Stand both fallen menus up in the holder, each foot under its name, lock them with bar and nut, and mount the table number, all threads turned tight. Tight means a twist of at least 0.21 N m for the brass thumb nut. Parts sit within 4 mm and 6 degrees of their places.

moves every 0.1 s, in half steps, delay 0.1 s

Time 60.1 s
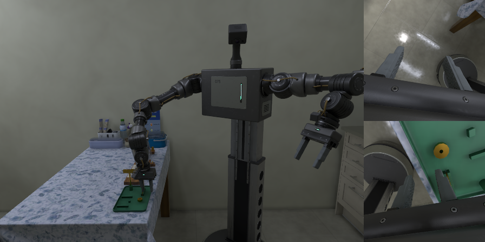C513 R445663540505599511401503516038e440560584 L601584439452586484469500595070e689520477

R451492475503484506500
R476496490503492503500
hold
hold
R499500501499500501500
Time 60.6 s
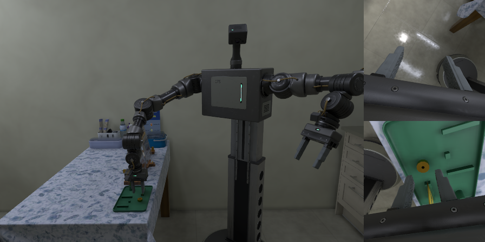C513 R437662536501599514400500506038e445558575 L601584439452586484469500595070e689520477

hold
hold
hold
R504520502
R506540503
R506552506
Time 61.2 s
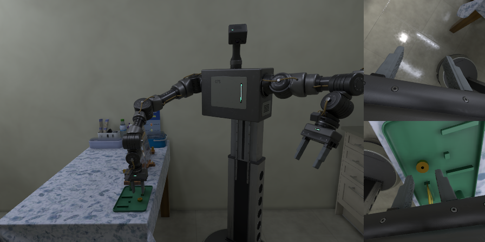C513 R437662536501599513400500506038e444558575 L601584439452586484469500595070e689520477

R503548503
R503540506
R501532504
R500516503
hold
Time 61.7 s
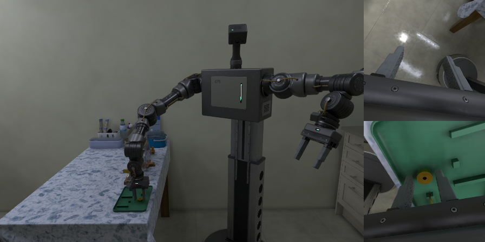C513 R438673537501599513400500506038e449566573 L601584439452586484469500595070e689520477

R499500501
R500500500500500500462
hold
hold
hold
hold
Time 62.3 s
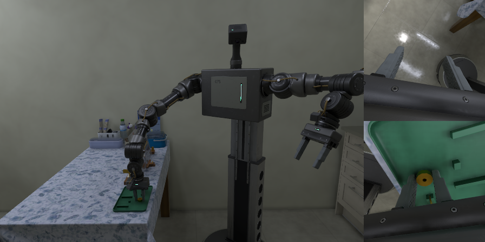C513 R438674537501599513400500506027e450566573 L601584439452586484469500595070e689520477

hold
R500488500
R500466500
R514448509499496499500
R539446521496486496500e451456544
R569454537492476494500e448462561
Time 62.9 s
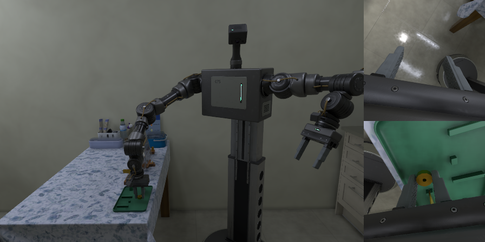C513 R438669537500599513400500505026e446563576 L601584439452586485469500595070e689520477

R588462551489468494500e452472571
R583470572490466493500e457484580
R559478593493468496500e460486585
R527486612497474497500e463486594
R502494620500478500500e467486598
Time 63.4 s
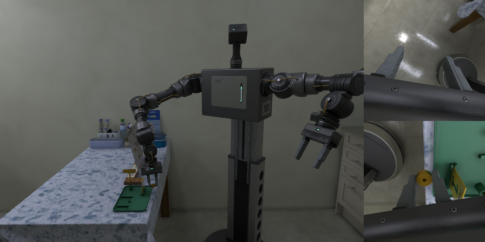C513 R456660551502600506402503481026e435556594 L601584439452586485469500595070e689520477

R486496624501482501500e472486604
R482498623501484501500e478486604
R480496624503484503500
R479496623503484503500
R481496621503484503500
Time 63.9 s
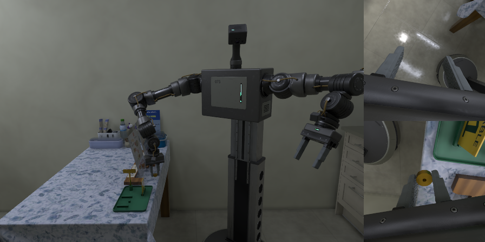C513 R454659581500600506406502465026e428552619 L601584439452586485469500595070e689520477

R482498623503484503500
R482498623503482503500
R480496624501482504500
R479496620500484503500e525466615
R479498623501484501500
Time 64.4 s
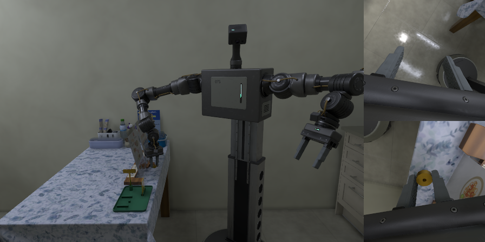C513 R449658611496600508412500452026e430548647 L601584439452586484469500595070e689520477

R476498620503482503500
R475500621503480503500
R472502618503478503500
R472506613504478502500
R475504593504482502500
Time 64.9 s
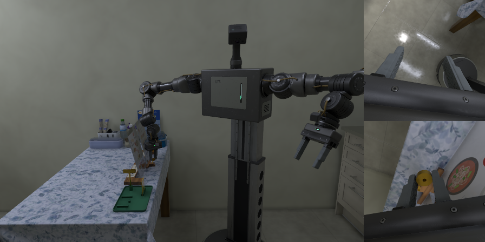C513 R443658641493599509421499439026e440539673 L601584439452586485469500595070e689520477

R480502566501486501500
R488500537501492501500
R495500515
hold
hold
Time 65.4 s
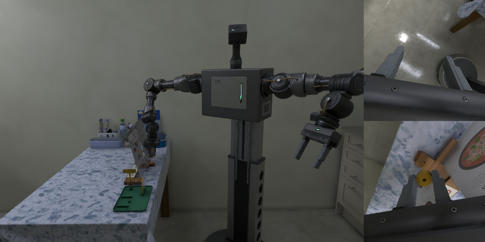C513 R439658656491599510428500431026e445535682 L601584439452586484469500595070e689520477

hold
R501516499
R503532497
R503538497
R503532497
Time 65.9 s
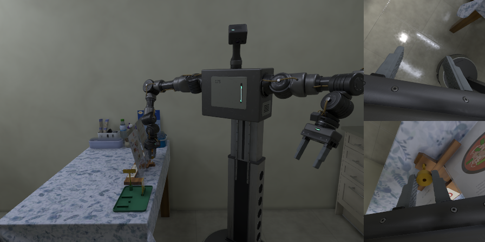C513 R440662655491599510428500431026e443537680 L601584439452586484469500595070e689520477

R501522499
R500514500
R501508501
hold
hold
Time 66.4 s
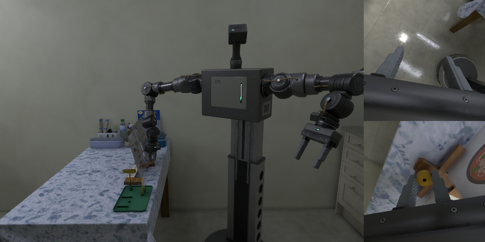C513 R440667655491599510428500431026e441540676 L601584439452586484469500595070e689520477

hold
R500506500
R500512500
R500512500
R500508500497498500500
R500504500489498500500
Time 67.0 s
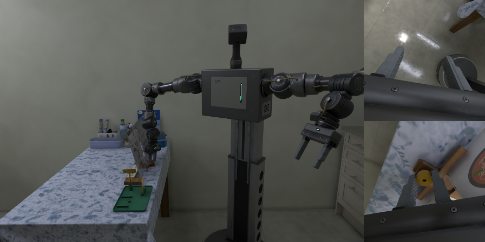C513 R440669655491599510428500431027e441542675 L601584439452586484469500595070e689520477

R500504500480506500500
R500502500480546500500
R499502501484590501500
R499502501487616501500
R499502501489622503500
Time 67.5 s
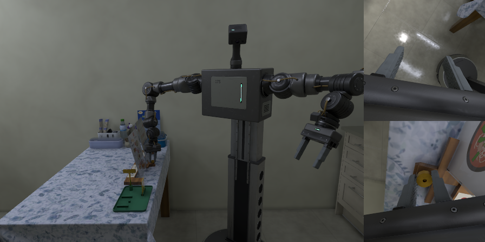C513 R440669655492600501408493462026e442540678 L601584439452586484469500595070e689520477

R499502501489624503500
R500502503490624501500
R501502501489624500500
R501500501490624501500
R501500501490624501500
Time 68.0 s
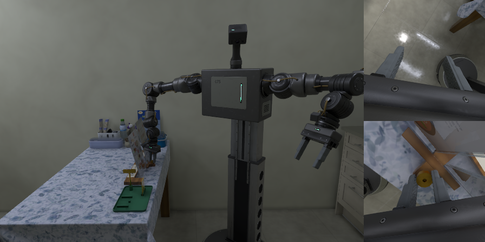C513 R440669655492600500421493561026e443540678 L601584439452586484469500595070e689520477

R501500501490622501500
R501500501489624500500
R501500501489610500510
R503500500496530498508
R500500500504444499500
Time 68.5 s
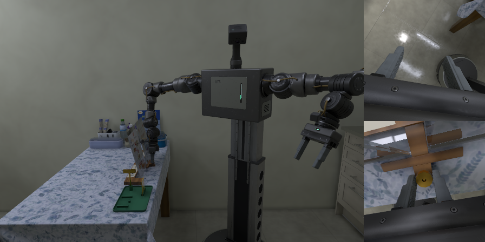C513 R440669655491600500506500600035e443541679 L601584439452586484469500595070e689520477

R499500499508390500500
R499500499510378502500
R500500500511376500500e496498496
R500500500511376500500
R499500499510378499500
